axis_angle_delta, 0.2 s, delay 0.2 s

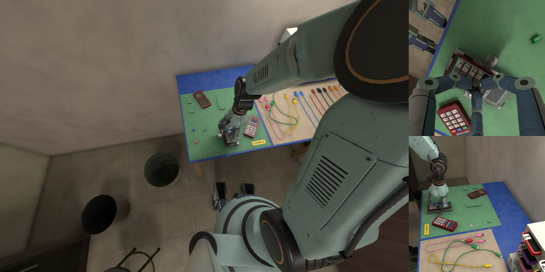R 322 104 33, -16 7 -98, 96 24 -14, 17, tips 0 -17 133, 14 8 133, -14 8 132. Base. Camera 35 213 619, 41 2 -91, 5 -100 0

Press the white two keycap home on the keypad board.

position: 0.3 0.2 0.5; rotation: -0.38 -0.92 0.00 6.0; gripper: 1.8; thumb: 0.0 0.0 0.0; index: 0.0 0.0 0.0; middle: -0.1 0.1 0.1
base: 0.0 0.0 0.0
